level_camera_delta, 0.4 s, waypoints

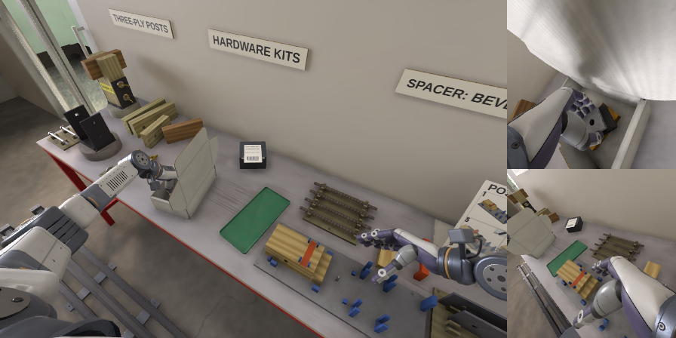R 272 534 232, -76 65 -7, 12 24 96, 96, tips 15 -11 124, 21 103 125, 4 104 125, -12 105 122, -28 103 103. L -281 706 569, 0 100 0, -79 0 -61, 44, tips 15 -18 124, 21 -76 126, 4 -76 125, -12 -72 121, -28 -73 109. Base. Head 17 46. Camera 759, 0 72 70, 100 0 0

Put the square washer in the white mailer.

R500500500t500500500i500501500m500501500r500500500l500500500 L500503500500500500509t500505500i500495500m500494500r500494500l500494500 B500500500
